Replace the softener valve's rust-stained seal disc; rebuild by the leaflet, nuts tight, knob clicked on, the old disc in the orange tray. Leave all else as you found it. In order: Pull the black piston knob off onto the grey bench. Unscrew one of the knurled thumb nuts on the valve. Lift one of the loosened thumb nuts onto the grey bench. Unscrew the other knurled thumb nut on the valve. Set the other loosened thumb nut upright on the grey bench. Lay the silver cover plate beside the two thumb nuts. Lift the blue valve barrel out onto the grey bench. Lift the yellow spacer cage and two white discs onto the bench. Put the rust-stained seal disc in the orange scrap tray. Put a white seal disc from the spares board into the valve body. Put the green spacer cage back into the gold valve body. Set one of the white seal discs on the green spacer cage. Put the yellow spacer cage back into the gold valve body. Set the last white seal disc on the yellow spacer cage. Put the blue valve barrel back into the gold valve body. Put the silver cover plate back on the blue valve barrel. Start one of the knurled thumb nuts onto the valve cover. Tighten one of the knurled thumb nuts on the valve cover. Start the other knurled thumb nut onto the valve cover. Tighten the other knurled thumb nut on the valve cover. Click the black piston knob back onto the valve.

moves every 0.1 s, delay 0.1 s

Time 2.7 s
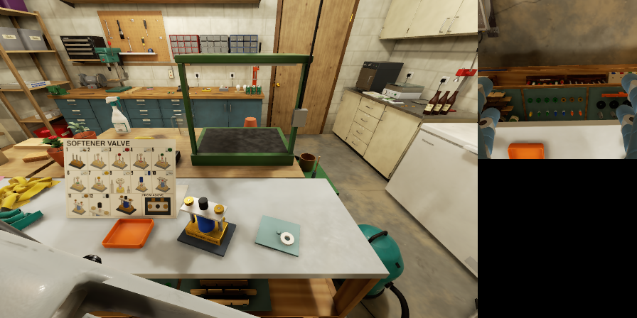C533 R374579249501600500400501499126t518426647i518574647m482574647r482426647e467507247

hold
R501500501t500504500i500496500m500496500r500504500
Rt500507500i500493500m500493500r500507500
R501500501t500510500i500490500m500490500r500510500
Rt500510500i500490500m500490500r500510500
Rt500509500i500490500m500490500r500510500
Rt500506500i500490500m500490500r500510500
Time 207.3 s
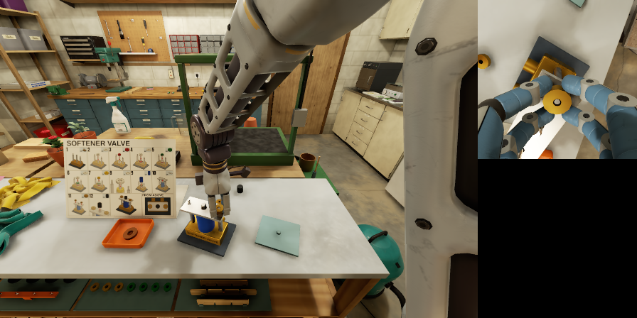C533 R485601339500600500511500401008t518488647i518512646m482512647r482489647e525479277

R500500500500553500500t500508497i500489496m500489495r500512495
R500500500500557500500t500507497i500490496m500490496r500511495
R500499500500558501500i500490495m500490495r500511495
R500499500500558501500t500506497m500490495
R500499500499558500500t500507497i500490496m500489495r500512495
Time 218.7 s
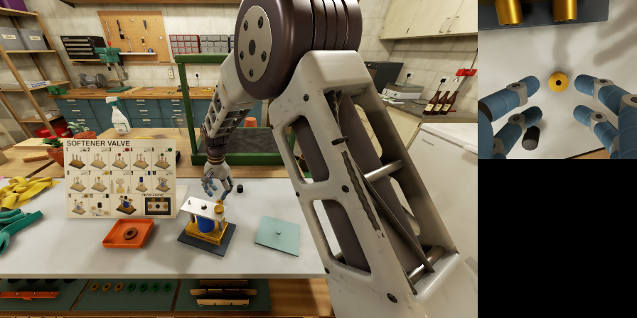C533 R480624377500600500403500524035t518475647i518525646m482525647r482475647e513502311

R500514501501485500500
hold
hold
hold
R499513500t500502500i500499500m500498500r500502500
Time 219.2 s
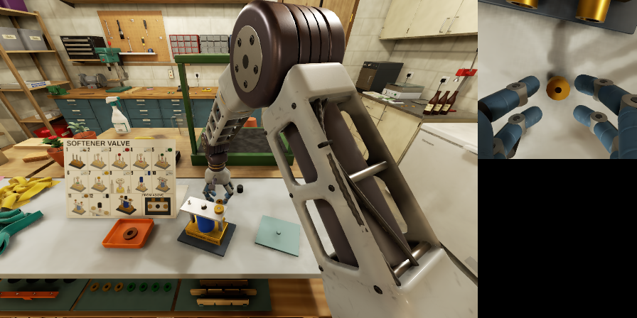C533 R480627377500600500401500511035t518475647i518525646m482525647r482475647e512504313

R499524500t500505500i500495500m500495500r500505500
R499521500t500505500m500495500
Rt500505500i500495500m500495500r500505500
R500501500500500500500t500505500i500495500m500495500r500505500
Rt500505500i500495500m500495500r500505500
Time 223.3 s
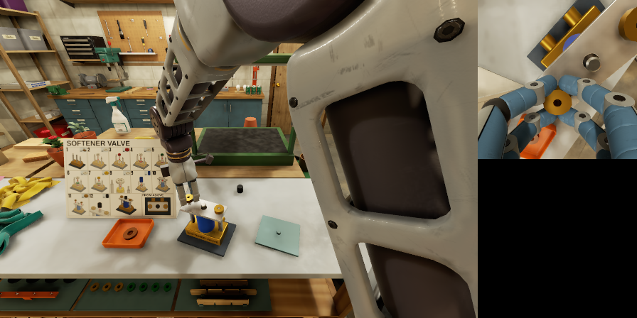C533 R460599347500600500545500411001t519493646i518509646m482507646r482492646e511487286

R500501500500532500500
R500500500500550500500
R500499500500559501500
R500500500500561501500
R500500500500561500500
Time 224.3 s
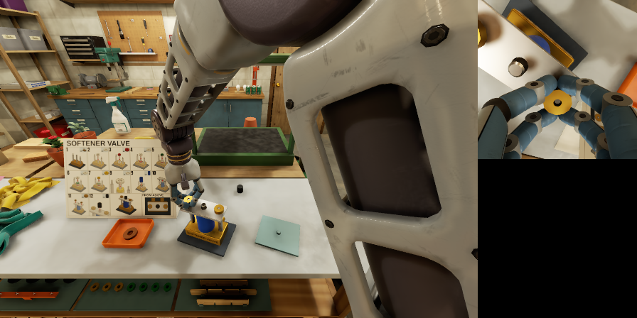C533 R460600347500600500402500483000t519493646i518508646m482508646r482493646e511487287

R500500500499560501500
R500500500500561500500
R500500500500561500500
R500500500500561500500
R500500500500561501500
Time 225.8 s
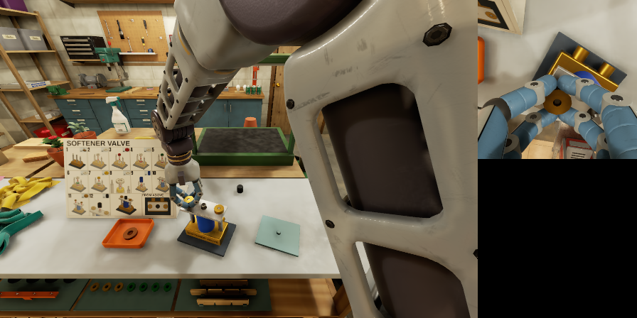C533 R460600347500600500600500501000t519493647i518508647m482508646r482493646e511487287

R500500500500557500500
R500500500500536500500
R500500500500514500500
Ri500497498m500496499r500504498
hold
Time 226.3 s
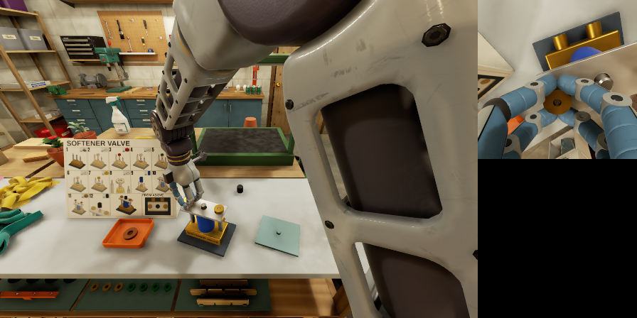C533 R460600347500600500580500440000t519493647i518508646m482508646r482493646e511487286

Rt499502499m500497499r500503499
R500500500500499500500t500501500i500499500m500499500r500501500
R500500500500498500500t500499500i500500501m500500499r500499500
R500500500500496500500m500501500
R500500500500492500500t500499500i500501500m500501500r500499500
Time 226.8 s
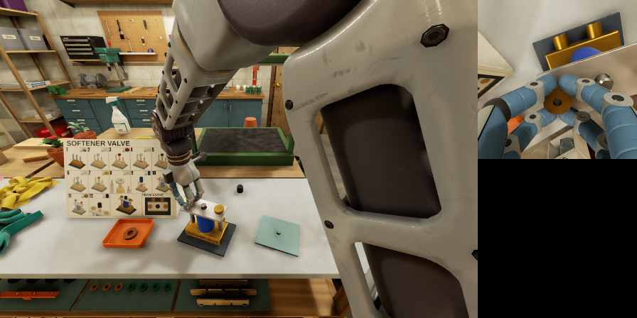C533 R460600347500600500582500443001t519492647i518509647m482508646r482492647e511487287

R500500500500484500500t500498500m500502500r500499500
R500500500500474500500t500496500i500503499m500504500r500497500
R500500500500460500500t499492500i500507500m500509500r500493500
R500500500500448500500t499490500i500509499m500511500r500491500
R500500500500443500500i500506500m500510500r500494500
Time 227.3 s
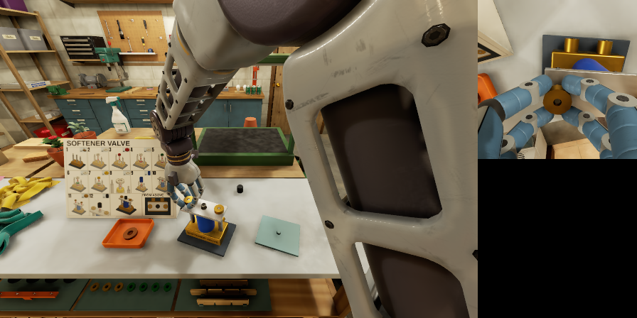C533 R460600347500600500600500497016t519484647i518516647m482516646r482485647e511487286

R500500500500442500500t500498500i500502500m500503500
R500500500500441500500t500501500m500499500
R500500500501441500500t500502500i500499500m500497500
R500500500501441500500
R500500500500441500500
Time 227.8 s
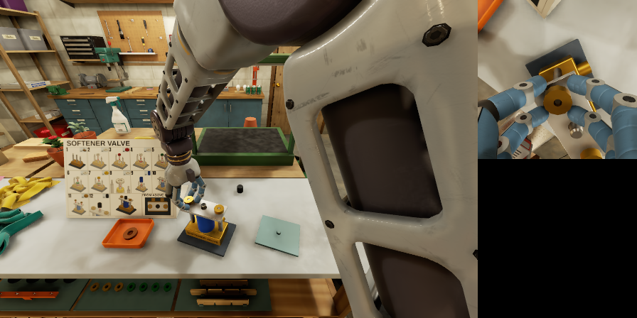C533 R460600347500600500551500586019t518482647i518518646m482518646r482482647e512487286

R500500500500441499500
R500500500500441499500
R500500500500441500500
R500500501500441500500
R501500500501441500500
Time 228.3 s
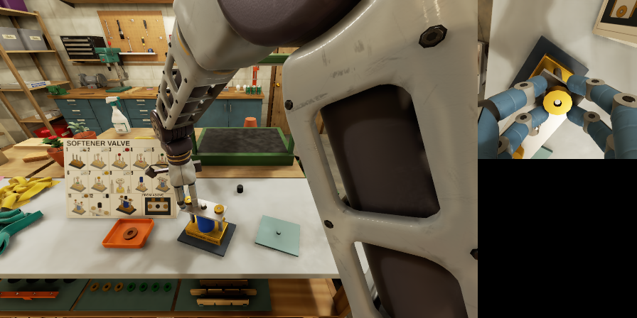C533 R460600347500600500450500586019t518483647i518518646m482517646r482482647e511487287

R500500500501441500500
R500500500500441500500
R500500500500441499500
R500500500500441499500
R500500500500441500500
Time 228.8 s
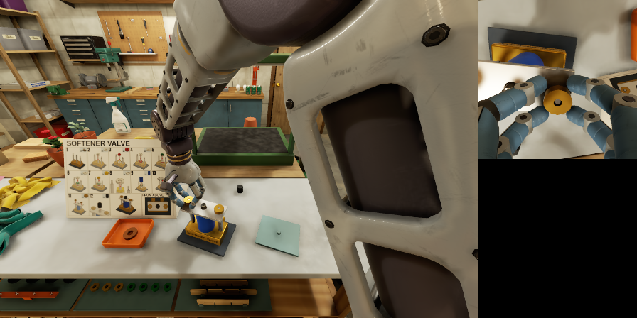C533 R460600347500600500400500497019t518483647i518518646m482517646r482482647e511487287

R500500500500442500500
R500500500501442500500
R500500500501441500500
R500500500500441499500
R500500500500441499500
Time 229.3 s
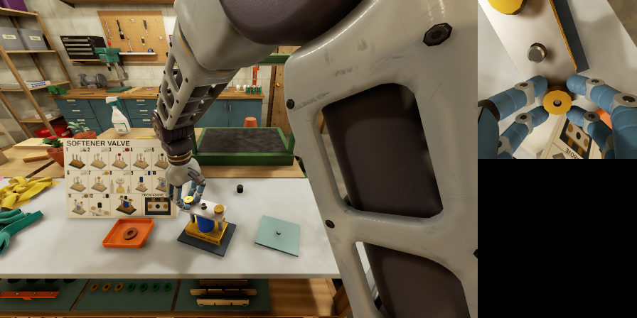C533 R460600347500600500454500411019t518483647i518518646m482517646r482482647e511487287

R500500500500441500500
R500500500500441500500
R500500500501445500500
R500500500501465500500
R500500500500486500500
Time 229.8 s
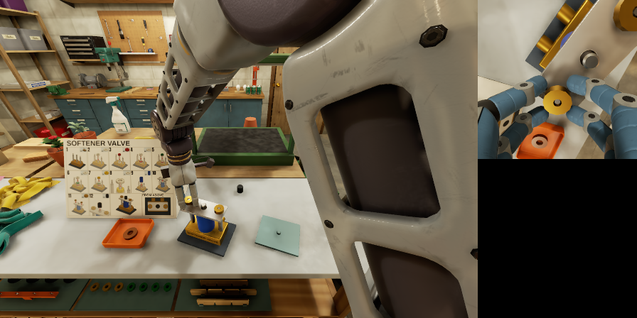C533 R460600347500600500544500410019t518483647i518518646m482517646r482482647e511487287

hold
hold
R500500500500502500500t500502500i500499500m500499500r500502500
R500500500500503500500t500505500i500495500m500496500r500505500
R500500500500506500500t500505500r500505500
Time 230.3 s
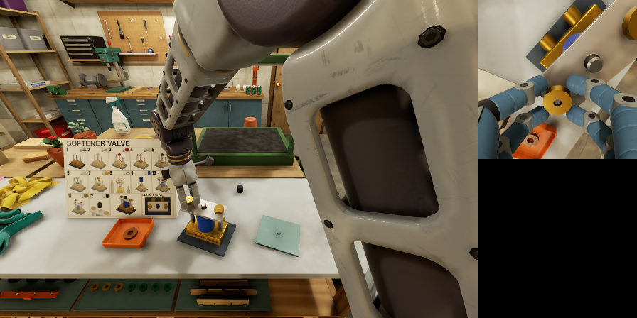C533 R460600347500600500544500410016t518485647i518516646m482516646r482484647e511487287

R500500500500512500500t500505500i500495500m500496500r500505500
R500500500500523500500i500496500m500496500r500504500
R500500500500534500500t500503499i500496499m500496499r500505499
R500500500500545500500t500507497i500491496m500491496r500510496
R500500500500553500500t500508497i500490496m500490496r500511496
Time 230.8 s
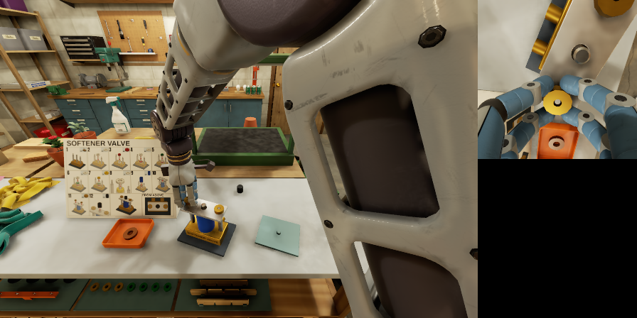C533 R460600347500600500497500400003t518491646i518510646m482510645r482491646e511487287

R500500500500557501500i500490496r500510495
R500499500500557501500t500506498i500490496m500491497r500510496
R500499500499558500500
R500499500499558500500i500492497r500508497
R500499500500558500500t500504498i500494498m500495498r500506497
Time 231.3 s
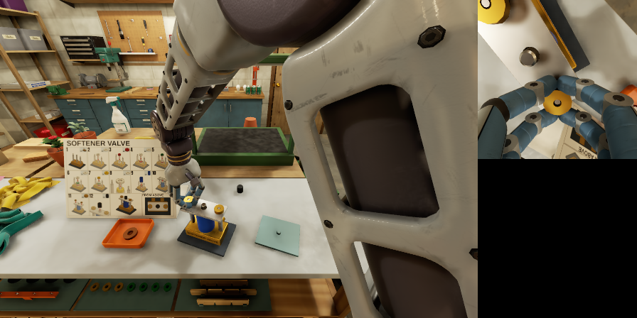C533 R460601347500600500412500452000t519493646i518507645m482508645r482493645e511487287

R500499500500558501500t499502499i500496499m500497499r500503499
R500500500500558501500i500498499m500498499r500502499
R500500500500558500500t499501500i500499500m500499500r500501500
R500500500499558500500i500499500m500499500
R500500500499558501500t500501500i500499500m500500501r501500500
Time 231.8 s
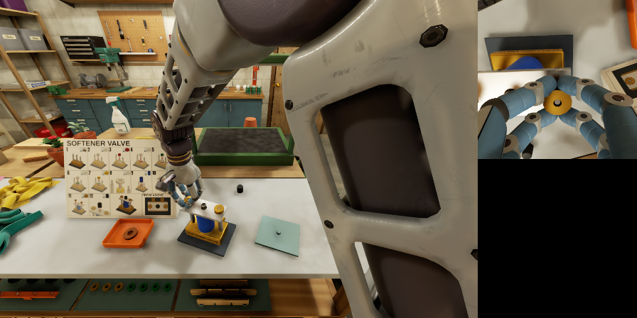C533 R460600347500600500414500552000t518492646i518508646m482509646r482492646e511487287

R500500500500558501500t500501500i500500499
R500500500500557500500i500500499
R500500500500557500500t499500500
R500500500499558500500i500500501m500501500r500499500
R500500500500558501500t500499500m500500499
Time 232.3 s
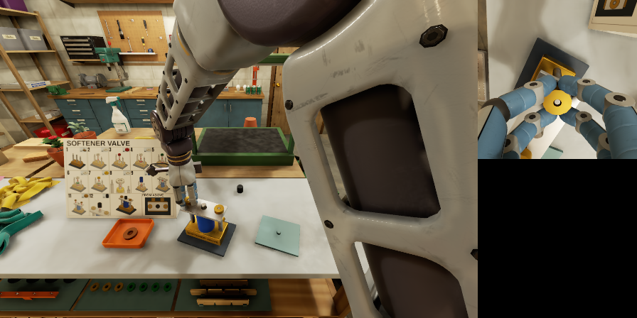C533 R460600347500600500502500600001t518492646i518509646m482509646r482492646e511487287

R500500500500558501500t500501500i500499500r500501500
R500500500500558500500r500501500
R500500500499558500500
R500500500500558500500m500500501
R500500500500558500500
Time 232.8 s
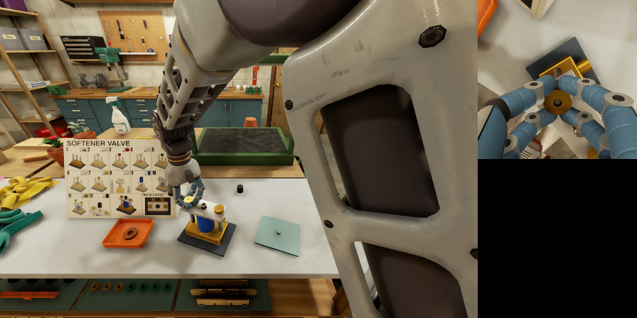C533 R460601347500600500587500548001t519492647i518509646m482510646r482492646e511487287

R500500500500558500500
R500500500500558501500
R500500500500558501500
R500500500499554500500m500499500
R500500500499535500500t500499500r500499500
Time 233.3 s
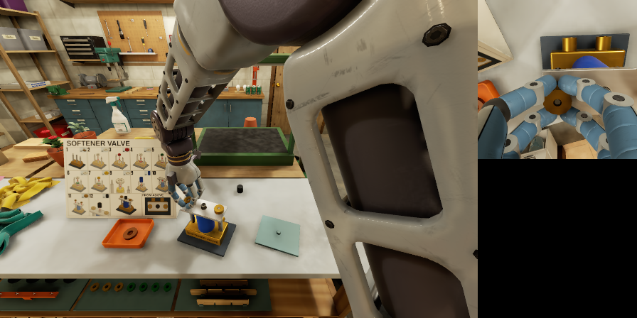C533 R460601347500600500587500450001t519492647i518509646m482510647r482492646e511487287

hold
hold
R500500500
hold
R500500500500496500500t500498500i500502500m500502500r500498500
R500500500500491500500t500495500i500506500m500505500r500494500
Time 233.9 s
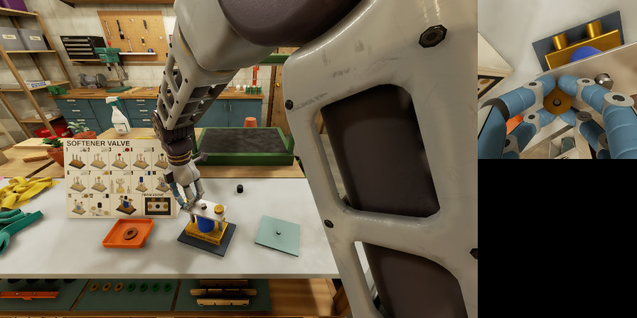C533 R460601347500600500581500442003t519491647i518509646m482509647r482491646e511487287

R500500500500479500500t500493500i500508500m500508500r500492500
R500500500501467500500t500494500i500508501
R500500500501455500500
R500500500500447500500i500502500
R500500500500443499500
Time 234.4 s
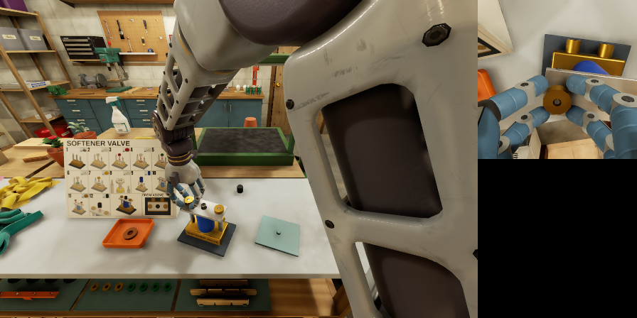C533 R460601347500600500600500503019t519483647i518518647m482517647r482483646e511487287

R500500500501442499500
R500500500500441500500
R500500500500442500500
R500500500500442500500
R500500500500442500500
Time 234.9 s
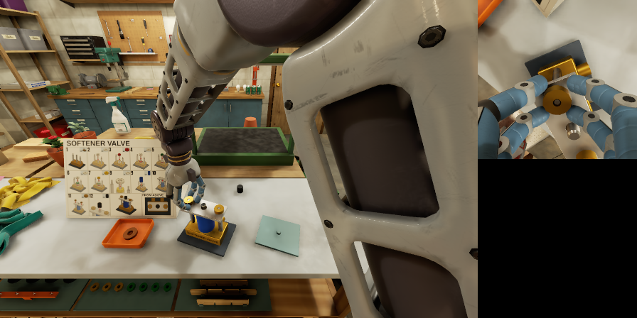C533 R460601347500600500547500588019t519483647i518518646m482517647r482483646e511487287

R500500500500442500500
R500500500501442500500
R500500500501442500500
R500500500500442500500
R500500500500442499500
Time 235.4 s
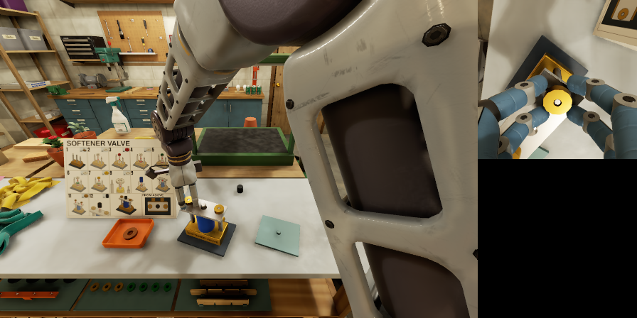C533 R460601347500600500447500585019t519483647i518518646m482517647r482483646e511487287

R500500500500441499500
R500500500500441500500
R500500500500442500500
R500500500501442500500
R500500500501442500500
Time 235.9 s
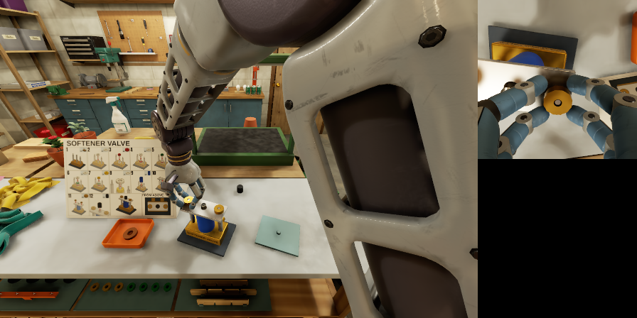C533 R460601347500600500400500495019t519483647i518518646m482517647r482483646e511487287

R500500500500442500500
R500500500500442499500
R500500500501442499500
R500500500501442500500
R500500500500442500500
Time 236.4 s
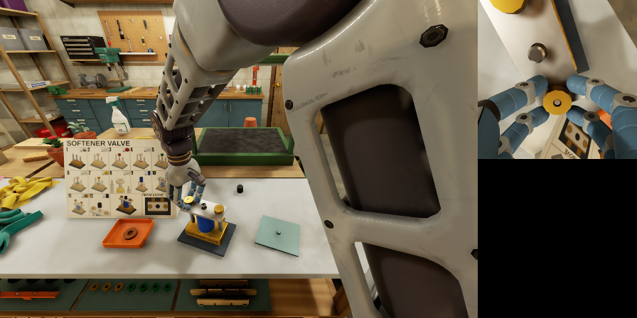C533 R460601347500600500455500411019t519483647i518518646m482517647r482483646e511487287

R500500500500442499500
R500500500500442499500
R500500500500446500500
R500500500500465500500
hold
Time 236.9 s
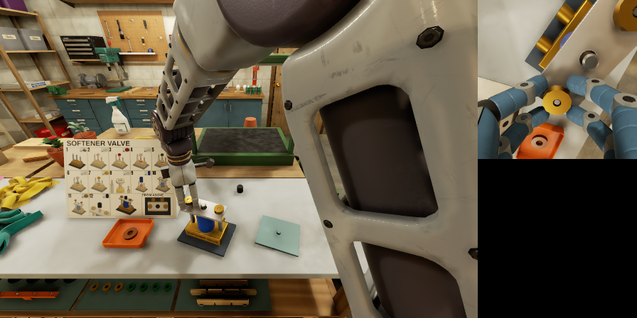C533 R460601347500600500544500410019t519483647i518518646m482517647r482483646e511487287

hold
R500500500500500500500
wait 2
R500500500500501500500t500502500i500499500m500498500r500501500
R500500500500503500500t500505500i500496500m500495500r500505500
R500500500500506500500t500505500m500495500
R500500500500511500500t500505500i500496500m500495500r500505500
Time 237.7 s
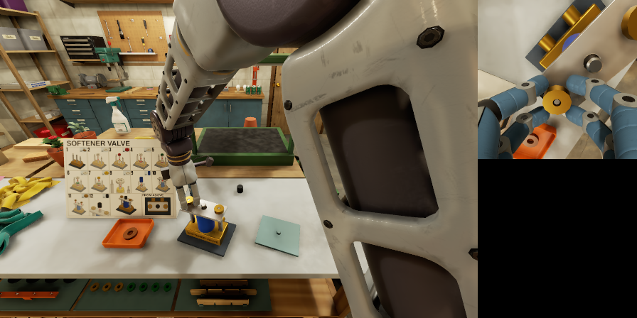C533 R460601347500600500543500410014t519486647i518516646m482515647r482485646e511487287

R500500500500522501500i500496500m500496500r500504500
R500500500500534501500t500502499i500498499m500497499r500502499
R500500500500545500500t500506497i500493497m500492496r500508497
R500500500500553500500t500509496i500488495m500487494r500512495
R500499500500557500500m500489496
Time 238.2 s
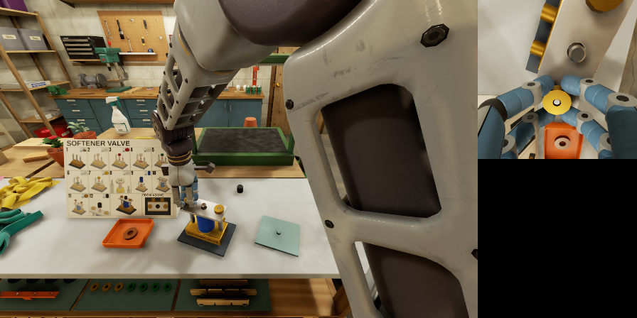C533 R460601347500600500488500401004t519491646i518511645m482508645r482491645e511487287

R500499500499558500500t499508497i500489496m500489496r500511495
R500499500499558500500m500489495r500511495
R501499500500558501500i500493497m500490496r500510496
R500499500500558501500t499504498i500494498m500492497r500507497
R500499500500558500500t500503499i500497499m500495498r500505498
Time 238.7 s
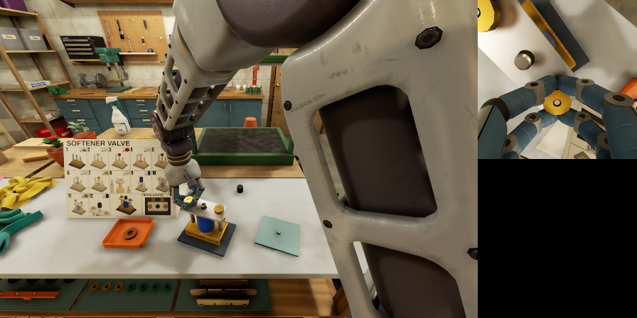C533 R460601347500600500408500461000t519493645i518507645m482507645r482493645e511487287

R500499500499558500500t500502500i500498500m500496499r500503499
R500499500499558500500t500502500i500499500m500498499r500502500
R500499500500558501500t499501499i500501500m500498499r500501499
R500500500500558500500t499500500m500499500r500501500
R500500500500558500500t499499500r500501500
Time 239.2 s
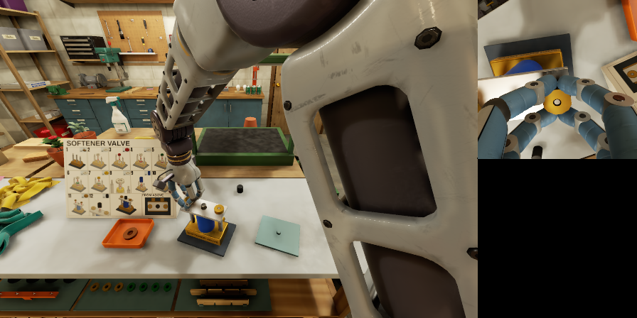C533 R460601347500600500420500560000t519492646i518509645m482508646r482492646e511487287

R500500500500558500500t500501500
R500499500500558501500i500501501
R500500500500558501500
R500500500500558501500t499499500m500500499r500499500
R500500500499557500500
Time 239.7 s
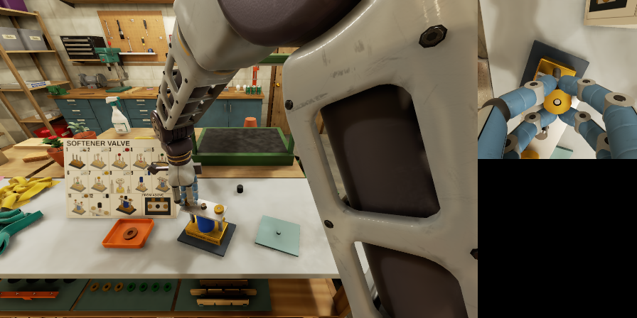C533 R460601347500600500513500599001t519492646i518509646m482508646r482492646e511487287

R500500500499557500500
R500500500500558500500t500502500m500499500
R500499500500558500500
R500499500500558501500t500499500m500500501
R500500500500558501500
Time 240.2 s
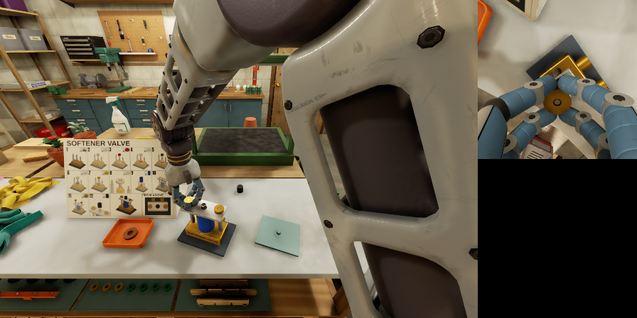C533 R460601347500600500592500539001t519492647i518509646m482508646r482491646e511487287

R500500500500558500500
R500500500499558500500
R500500500500554500500
R500500500500535500500m500500499
hold
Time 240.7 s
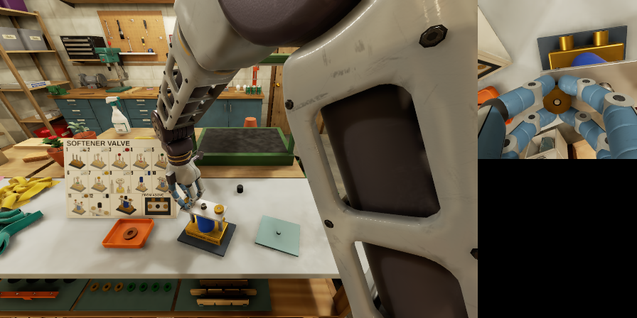C533 R460601347500600500583500444003t519490646i518509646m482509647r482491646e511487287

hold
R500499500500500500500
hold
R500500500500496500500t500498500i500503500m500502500r500498500
R500500500500490500500t500495500i500506500m500505500r500494500
R500500500500479500500t500493500i500508500m500508500r500492500
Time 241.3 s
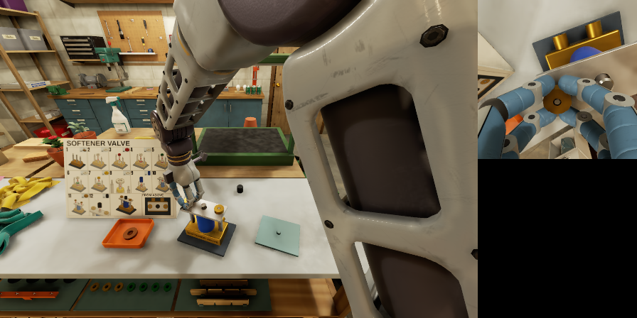C533 R460601347500600500582500443005t519489646i518510646m482510646r482490646e511487287

R500500500500467500500i500507501m500507501r500493501
R500500500500454500500
R500500500500445500500r500498500
R500500500501441500500
R500500500501439500500
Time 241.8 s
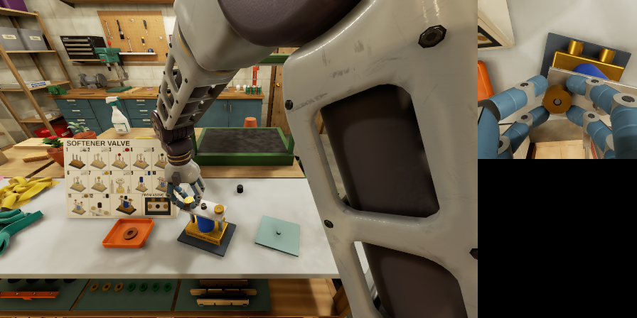C533 R460601347500600500599500515018t519483646i518517647m482517647r482483647e511487287

R500500500500439499500
R500500500500439499500
R500500500500440500500
R500500500500440500500
R500500500500439500500
